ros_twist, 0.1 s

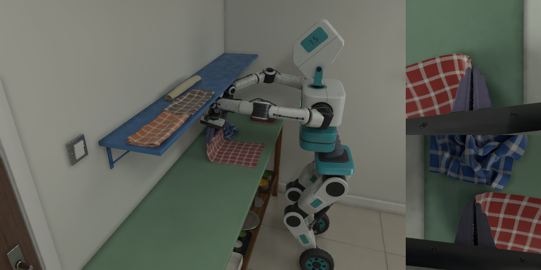R 621 -67 113, 21 -2 -98, -97 10 -21, 3. L 646 182 114, 20 -2 -98, 97 -10 20, 3. Base. Camera 207 1810 999, 25 -86 -44, -96 -26 -4

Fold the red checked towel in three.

right_twist: {linear: {x: -0.122, y: 0.011, z: -0.015}, angular: {x: 0.06, y: 0.28, z: 0.00}}
right_gripper: {position: 0.006}
left_twist: {linear: {x: -0.121, y: 0.009, z: -0.014}, angular: {x: 0.05, y: 0.31, z: -0.01}}
left_gripper: {position: 0.005}
cmd_vel: {linear: {x: 0.000, y: 0.000}, angular: {z: 0.00}}
